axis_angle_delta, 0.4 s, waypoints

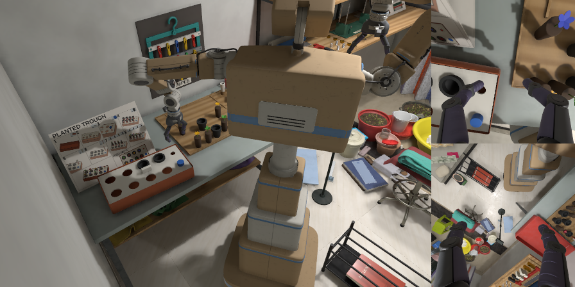R 292 -251 527, 0 0 -100, 0 100 0, 126, tips 0 -74 146, 0 74 147. L 77 544 123, 5 9 -99, 88 -48 0, 71, tips 0 44 146, 0 -44 146. Base. Camera -996 -69 1127, 70 27 -66, 31 -95 -5

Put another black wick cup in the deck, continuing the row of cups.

right position: 0.0 0.0 0.0; rotation: 0.98 0.20 -0.01 0.1
left position: 12.8 -7.0 0.5; rotation: 0.20 -0.14 -0.97 13.7; gripper: 7.1; thumb: 0.0 0.0 0.0; index: 0.0 0.0 0.0
base: 0.0 0.0 0.0
